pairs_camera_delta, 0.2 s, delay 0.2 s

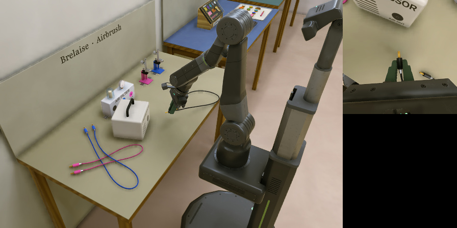R 1 -19 1483, -33 69 65, -26 -72 64, 12. Base. Camera 998, 1 -78 -63

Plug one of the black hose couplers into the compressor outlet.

position x=-30 y=+20 z=-27 rotation rx=-7.9 ry=+13.0 rz=+16.3 grip=-12
